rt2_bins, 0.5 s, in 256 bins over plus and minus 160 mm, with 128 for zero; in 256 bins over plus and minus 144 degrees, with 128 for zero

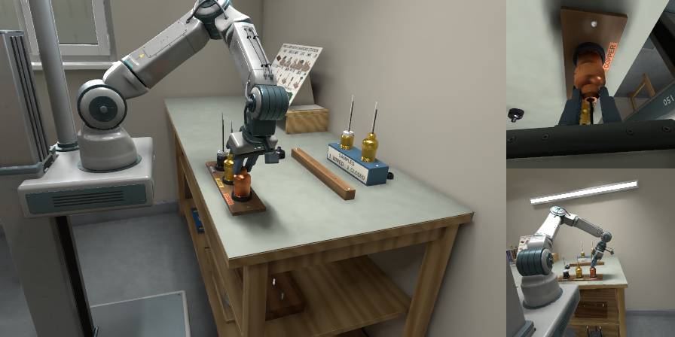R 400 -160 98, -12 49 -86, -96 -26 -1, 24. Base. Camera 215 -931 432, 25 89 -39, 97 -26 2

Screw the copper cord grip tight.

0 128 128 132 128 128 125 164 128 128 128
